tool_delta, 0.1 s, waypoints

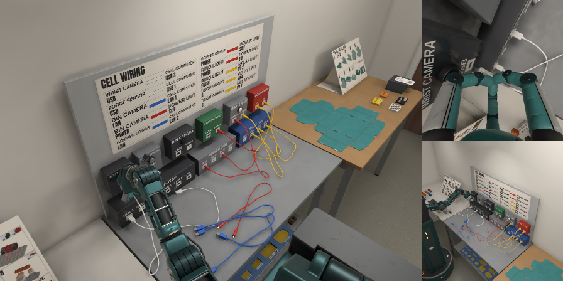R -277 802 728, -23 93 28, 61 36 -70, 0, tips 0 -6 136, 8 5 142, -8 5 142. Base. Camera 976, 1 61 79, 100 -1 0

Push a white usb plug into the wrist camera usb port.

R500503500496500500500t500505495i483490485m518490484 B500500500
